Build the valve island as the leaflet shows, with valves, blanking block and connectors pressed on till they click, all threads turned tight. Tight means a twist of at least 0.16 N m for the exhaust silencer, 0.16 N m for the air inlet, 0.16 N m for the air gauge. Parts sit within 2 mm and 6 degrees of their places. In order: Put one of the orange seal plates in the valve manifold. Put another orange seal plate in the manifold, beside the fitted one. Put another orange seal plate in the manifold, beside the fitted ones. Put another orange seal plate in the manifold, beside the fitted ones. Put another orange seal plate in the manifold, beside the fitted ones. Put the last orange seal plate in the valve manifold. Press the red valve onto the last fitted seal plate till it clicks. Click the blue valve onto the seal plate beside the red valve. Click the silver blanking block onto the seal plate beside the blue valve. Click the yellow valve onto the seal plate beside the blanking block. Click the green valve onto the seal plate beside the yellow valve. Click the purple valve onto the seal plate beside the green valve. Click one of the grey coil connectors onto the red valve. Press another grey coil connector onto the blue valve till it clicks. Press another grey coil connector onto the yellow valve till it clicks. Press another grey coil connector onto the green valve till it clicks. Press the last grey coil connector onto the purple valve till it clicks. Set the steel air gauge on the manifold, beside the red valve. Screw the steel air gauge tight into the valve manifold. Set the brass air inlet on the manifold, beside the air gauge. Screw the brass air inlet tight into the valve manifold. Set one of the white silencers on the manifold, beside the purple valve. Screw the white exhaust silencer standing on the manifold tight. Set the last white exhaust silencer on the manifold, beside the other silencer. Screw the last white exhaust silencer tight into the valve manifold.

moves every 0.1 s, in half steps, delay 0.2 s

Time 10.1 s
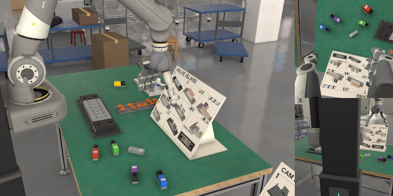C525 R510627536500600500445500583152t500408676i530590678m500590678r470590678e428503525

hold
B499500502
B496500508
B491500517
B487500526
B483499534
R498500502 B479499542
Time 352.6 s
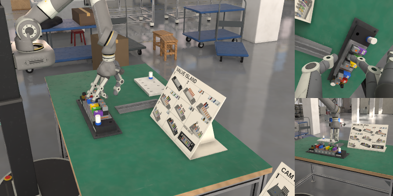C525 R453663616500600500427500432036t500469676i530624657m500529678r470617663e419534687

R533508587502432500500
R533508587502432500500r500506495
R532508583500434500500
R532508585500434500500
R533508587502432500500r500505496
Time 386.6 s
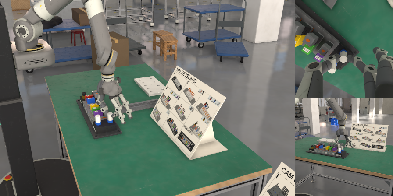C525 R454679593501600500587500450019t500476675i530595676m500519677r470595676e421534647

R500500500500446500500
R500500500500434500500
R500500500500438500500t500504501i500530481m500498501r500530480
R500500500500462500500t500504500m500497501
Rt500505500
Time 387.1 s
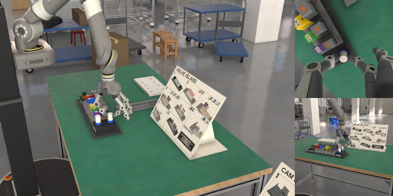C525 R454679593501600500598499483026t500473676i530595676m500522677r470595676e418532643

Rt500501500m500499500r500508494
Rt500512496i500500499m500482493r500499501
Rt500523490i500496503m500466483r500493506
Rt500531485i500493506m500457474
R500498500500504500500i500493505m500458476r500492506
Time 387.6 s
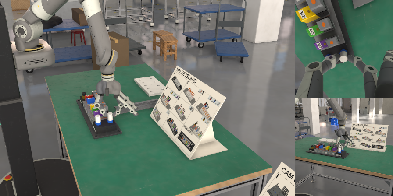C525 R454679593501600500600499499020t500476676i530621660m500519678r470623658e417532641

R500498500500522500500t500530486i500495504m500457476r500492506
R500498500500540500500i500495503m500457475r500492506
R500498500500548500500i500494504r500492505
R500498500500550500500r500492505
R500498500500550500500i500494504r500492505
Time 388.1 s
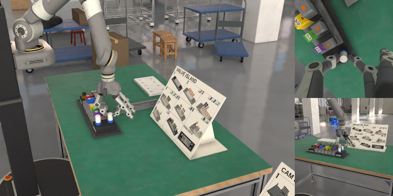C525 R454679593501600500598499479018t500477675i530610669m500518677r470611668e418532642

R500498500500546500500r500492505e514510528
R500498502500530500500
Ri500499500r500496502
hold
R500498500
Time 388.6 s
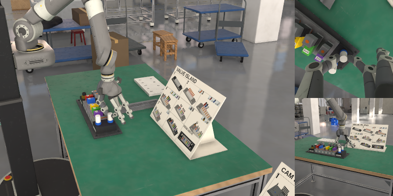C525 R454679593501600500584499446017t500477675i530604673m500518677r470600674e421534648

Ri500497501m500458476r500498501
hold
Ri500495502
Ri500495502
Rt500523490i500497501m500467483
Rt500508498i500501500m500488496
Rt500499500i500503499m500501500
Rt500498500i500503499m500502500
Rt500497500m500503500
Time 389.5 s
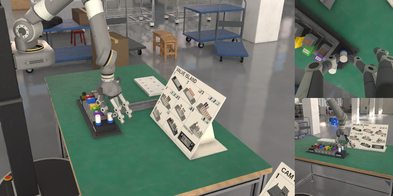C525 R454679593501600500584499446019t500477676i530598675m500519678r470597676e421534648

hold
Rt500498500
hold
Ri500511493m500503500r500513493
R500496500i500516490r500520488
R500482500i500516489r500519487
R500462500t500497500i500514490m500505500r500514489
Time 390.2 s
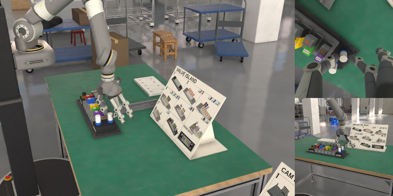C525 R454679593501600500584499445028t500473676i530605671m500523678r470604672e421534648

R498440502t500488500i500510492m500512500r500509492
R498426500t500485500m500515500r500510491
R500422500i500503497r500509492
R502426500i500502498r500505496
R502436500r500505496
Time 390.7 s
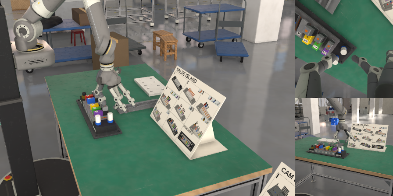C525 R454664593502600500584499445052t500462676i530623658m500537678r470620661e416527651

R500448500
R500464500r500501499
R500476500r500501499
hold
R500496498r500502498
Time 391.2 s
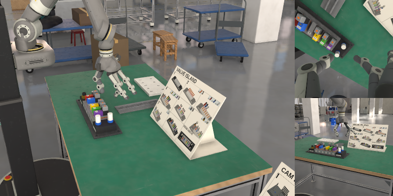C525 R454650593501600500584499445060t500457676i530624657m500540678r470623658e408519655

hold
R500500500
hold
Rr500503497
hold
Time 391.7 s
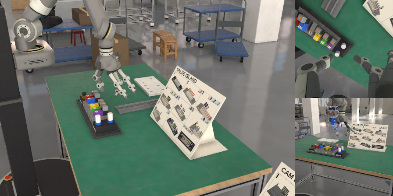C525 R454649593501600500584499445060t500457676i530624657m500540678r470623659e407519656

hold
hold
hold
hold
hold
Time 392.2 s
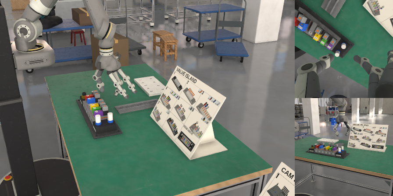C525 R454649593501600500584499445060t500457676i530624657m500540678r470622659e407519656

done
